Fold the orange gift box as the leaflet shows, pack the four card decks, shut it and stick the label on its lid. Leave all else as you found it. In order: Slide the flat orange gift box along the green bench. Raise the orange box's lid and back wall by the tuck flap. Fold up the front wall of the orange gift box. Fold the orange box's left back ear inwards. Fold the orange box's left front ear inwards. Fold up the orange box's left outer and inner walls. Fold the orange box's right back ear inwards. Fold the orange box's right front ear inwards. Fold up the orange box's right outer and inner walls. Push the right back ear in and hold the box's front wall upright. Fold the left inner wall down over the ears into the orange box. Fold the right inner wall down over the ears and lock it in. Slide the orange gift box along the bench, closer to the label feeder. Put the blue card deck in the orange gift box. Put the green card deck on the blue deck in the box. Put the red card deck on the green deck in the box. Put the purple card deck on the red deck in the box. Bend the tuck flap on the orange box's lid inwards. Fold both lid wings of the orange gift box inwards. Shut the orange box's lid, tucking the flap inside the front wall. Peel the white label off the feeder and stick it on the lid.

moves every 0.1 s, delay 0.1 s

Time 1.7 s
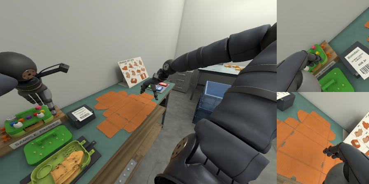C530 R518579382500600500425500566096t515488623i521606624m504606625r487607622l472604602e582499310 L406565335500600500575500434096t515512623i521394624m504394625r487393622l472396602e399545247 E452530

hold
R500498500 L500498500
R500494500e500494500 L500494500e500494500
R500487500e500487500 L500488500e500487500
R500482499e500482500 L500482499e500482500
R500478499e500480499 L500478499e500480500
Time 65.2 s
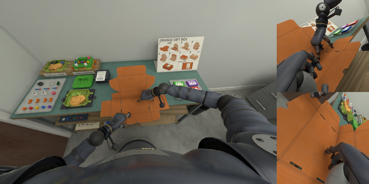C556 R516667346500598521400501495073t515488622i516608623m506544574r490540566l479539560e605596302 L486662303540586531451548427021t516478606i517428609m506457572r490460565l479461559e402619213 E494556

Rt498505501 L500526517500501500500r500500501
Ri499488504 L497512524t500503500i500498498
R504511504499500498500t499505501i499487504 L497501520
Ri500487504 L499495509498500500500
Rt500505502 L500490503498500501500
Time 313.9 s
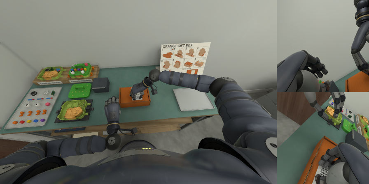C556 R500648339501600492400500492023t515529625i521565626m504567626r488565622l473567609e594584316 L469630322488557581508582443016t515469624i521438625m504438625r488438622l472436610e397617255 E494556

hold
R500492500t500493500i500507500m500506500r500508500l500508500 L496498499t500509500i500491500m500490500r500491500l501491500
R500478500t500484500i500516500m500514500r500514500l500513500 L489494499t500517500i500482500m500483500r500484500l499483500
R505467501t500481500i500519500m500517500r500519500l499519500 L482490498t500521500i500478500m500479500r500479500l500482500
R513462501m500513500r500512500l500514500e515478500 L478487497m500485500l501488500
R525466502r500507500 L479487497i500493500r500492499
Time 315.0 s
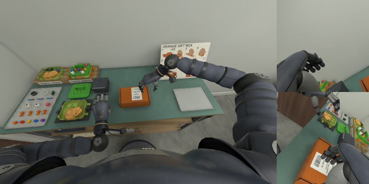C556 R523624342500600492400500492062t514508625i521585626m504585626r488586622l473588610e613571306 L457622321488557581508582443062t515492624i521414625m504414625r488414621l473412609e385607251 E494556

R533489504l499502499
R526491503e512492489
R517494502e507492494
Rl500502499
hold
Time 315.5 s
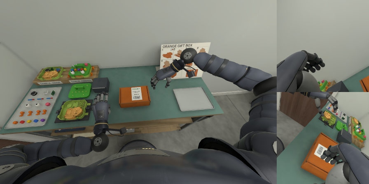C556 R537619344501600492400500492062t515508625i521585626m504585626r488586622l473586610e620567301 L457622320488557581508582443062t515492624i521414625m504414625r488414621l473412609e385607251 E494556

R499500500l499504499
Rl499504499
Rl499504499
Rl499502499
R500500500
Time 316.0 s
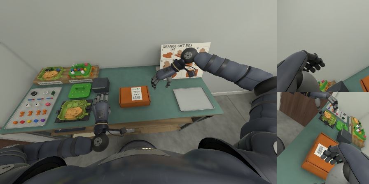C556 R537619344501600492400500492062t515508625i521585626m504585626r488586622l472589609e620567301 L457622320488557581508582443062t515492624i521414625m504414625r488414621l473412609e385607251 E494556

hold
hold
Rl500502499
hold
hold
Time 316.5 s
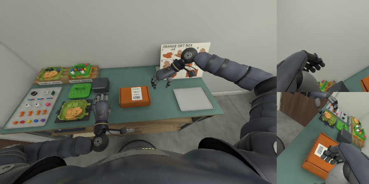C556 R537619344501600492400500492062t515508625i521585626m504585626r488586622l473586610e620567301 L457622320488557581508582443062t515492624i521414625m504414625r488414621l473412609e385607251 E494556

hold
hold
hold
hold
hold
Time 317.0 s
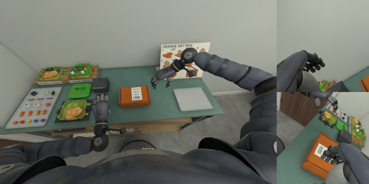C556 R537619344501600492400500492062t515508625i521585626m504585626r488586622l474585610e620567301 L457622320488557581508582443062t515492624i521414625m504414625r488414621l473412609e385607251 E494556

done
